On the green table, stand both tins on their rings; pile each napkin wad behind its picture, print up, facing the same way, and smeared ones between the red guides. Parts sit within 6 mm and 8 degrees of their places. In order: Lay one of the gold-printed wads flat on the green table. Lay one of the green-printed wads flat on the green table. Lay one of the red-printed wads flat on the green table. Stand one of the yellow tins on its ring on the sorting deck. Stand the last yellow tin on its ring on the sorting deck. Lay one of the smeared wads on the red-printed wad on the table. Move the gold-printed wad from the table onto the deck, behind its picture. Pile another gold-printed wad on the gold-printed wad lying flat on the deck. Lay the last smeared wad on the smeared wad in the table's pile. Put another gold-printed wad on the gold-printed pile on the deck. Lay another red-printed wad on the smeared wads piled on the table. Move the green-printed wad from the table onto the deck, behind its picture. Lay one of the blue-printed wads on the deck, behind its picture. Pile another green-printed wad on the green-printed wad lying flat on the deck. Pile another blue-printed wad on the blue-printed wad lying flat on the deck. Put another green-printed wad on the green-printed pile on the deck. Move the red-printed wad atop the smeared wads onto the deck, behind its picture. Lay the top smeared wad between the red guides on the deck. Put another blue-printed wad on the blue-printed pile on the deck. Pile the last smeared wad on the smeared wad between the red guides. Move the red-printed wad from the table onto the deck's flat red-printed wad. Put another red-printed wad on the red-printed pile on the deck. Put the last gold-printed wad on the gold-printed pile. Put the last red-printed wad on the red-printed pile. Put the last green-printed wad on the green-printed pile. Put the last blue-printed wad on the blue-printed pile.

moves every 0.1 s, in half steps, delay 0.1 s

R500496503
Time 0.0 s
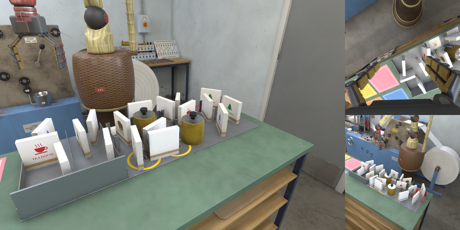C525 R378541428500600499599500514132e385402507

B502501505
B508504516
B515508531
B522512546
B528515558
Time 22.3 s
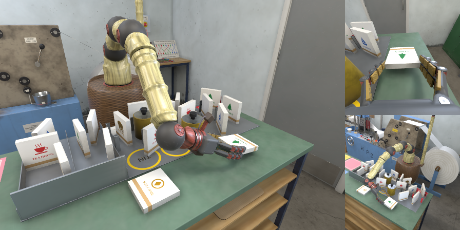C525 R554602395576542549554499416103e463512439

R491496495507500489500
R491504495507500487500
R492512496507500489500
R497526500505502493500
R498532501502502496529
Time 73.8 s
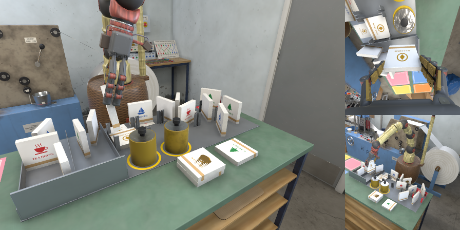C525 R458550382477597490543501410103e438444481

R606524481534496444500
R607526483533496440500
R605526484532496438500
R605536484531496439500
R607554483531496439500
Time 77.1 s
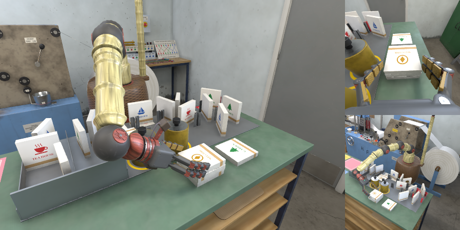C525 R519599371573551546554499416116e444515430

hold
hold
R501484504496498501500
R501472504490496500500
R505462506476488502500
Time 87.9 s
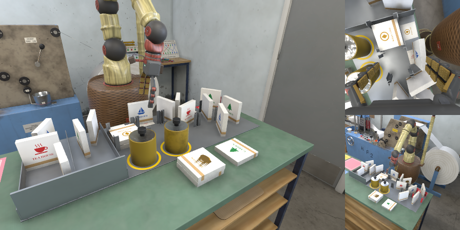C525 R477578444480598500470493595132e437444506

R592498603496530524500
R594498604495530525500
R593500602493528523500
R584500594494526521500
R569500578494522518500
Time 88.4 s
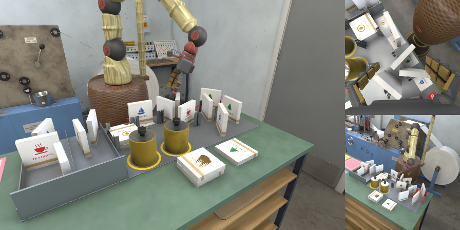C525 R502578472458591502498497600132e457449510

R542498551496514511500
R519498526499506506500
hold
R498498504
R498498501502502499500
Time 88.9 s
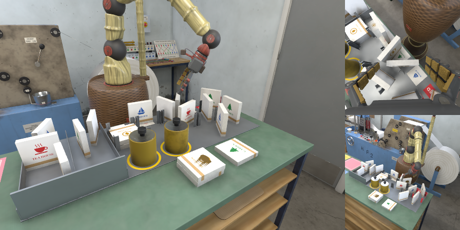C525 R510578481451587503506501600132e468453512

hold
R498498501
R498502501
R499508498
R499524498
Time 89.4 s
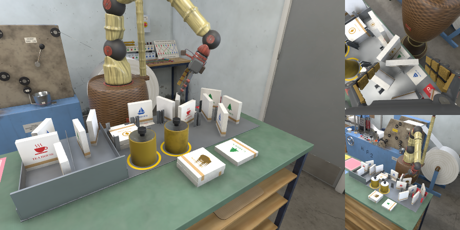C525 R511579481451587504507500600132e469453511

R497540500
R496548501
R496544501502500499460
R496530501502500499460
R497512500499500498460
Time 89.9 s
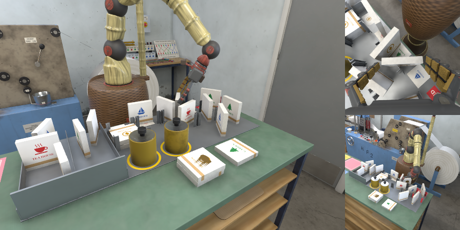C525 R511590481451587505507499600132e474458509

R498500501499500498500
R497498503500500500460
R496498501500500500460
R497498500500500500460
R497498500500500500490
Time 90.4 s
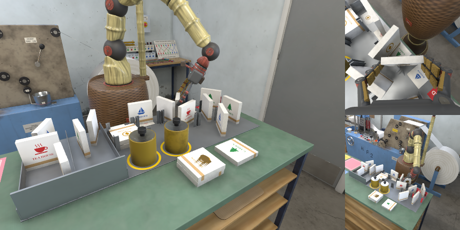C525 R511591481451587504507499600112e474459509

R497498500500500500490
R496500501499500498490
R496500501499500498490
R496500501500500500490
R496500501500500500490
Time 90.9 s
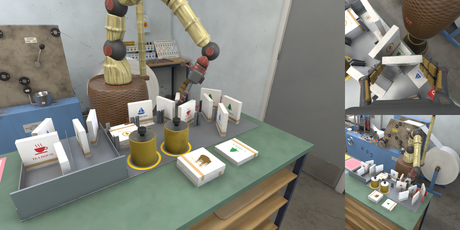C525 R511591481451587504507499600106e474459509

R496498501
R496492501
R496480501
R497446500500500500490
R497412500500500500490
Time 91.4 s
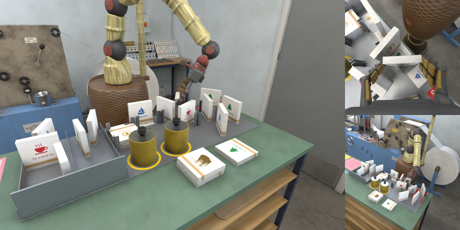C525 R511588481451587504507499600103e473458509

R497382500500500500490
R497366500
R498368491503500497500
R498388476505498493500
R502434442512494483500
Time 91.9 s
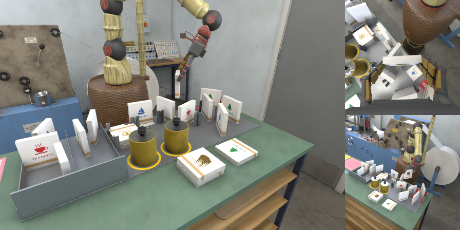C525 R511557480454588505506498600103e460446514

R505480411517490471500
R506514384520488461500
R506530374519486454500
R506538371518484449500
R508536373515484449500
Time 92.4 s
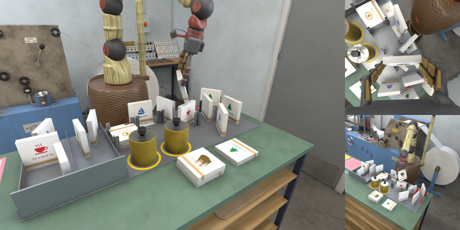C525 R513556452483597518492480598103e453444504

R508536373512484449500
R508536373510486448500
R506536371510486448500
R506536371508486447500
R506538371507488445500
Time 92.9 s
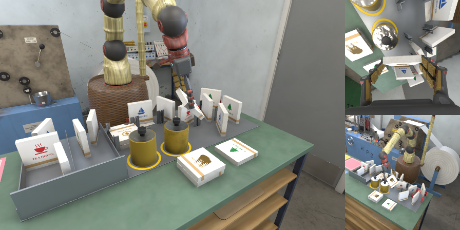C525 R516566417523592532467477592103e451455480

R507536376506488447500
R506538384505490449500
R506542393503492453500
R506550405502494458500
R506566418501496463500
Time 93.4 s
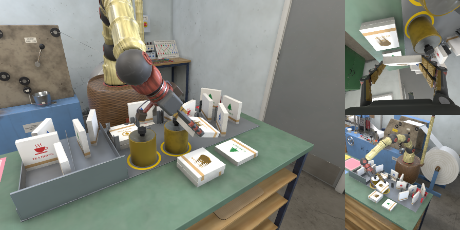C525 R518577385556572541449490586103e447481450

R504576432501498466500
R505562455501500476500
R502536477499500486500
R503510495
R501500504499502498500
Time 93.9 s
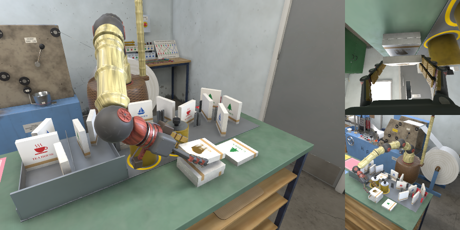C525 R519592370569558544446501584103e444509434

R501498504
hold
hold
Re503552503
R499496506
